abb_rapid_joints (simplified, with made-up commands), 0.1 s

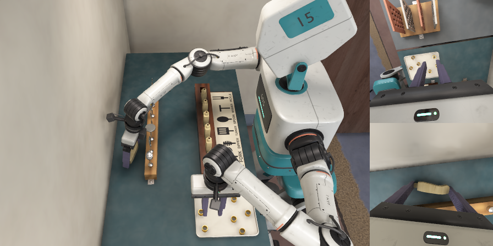R joints 96 -6 -109 42 -80 77 -118, 622 -2 15, 17 -4 -98, -26 -97 -1, 112. L joints 148 72 -124 119 -65 102 -46, 341 340 179, 0 0 -100, 100 0 0, 32. Torso joints 256. Base. Camera 438 804 1106, -2 -66 -75, -100 3 0
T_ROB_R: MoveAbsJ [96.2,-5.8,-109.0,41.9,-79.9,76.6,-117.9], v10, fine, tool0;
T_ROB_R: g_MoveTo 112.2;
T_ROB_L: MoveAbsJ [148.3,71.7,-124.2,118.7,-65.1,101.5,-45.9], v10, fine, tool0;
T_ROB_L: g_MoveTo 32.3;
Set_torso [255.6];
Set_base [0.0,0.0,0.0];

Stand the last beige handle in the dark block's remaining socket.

T_ROB_R: MoveAbsJ [98.7,-5.3,-107.8,42.4,-79.0,78.9,-118.7], v100, fine, tool0;
T_ROB_R: g_MoveTo 102.2;
T_ROB_L: MoveAbsJ [148.3,71.8,-124.2,118.8,-65.1,101.5,-45.8], v10, fine, tool0;
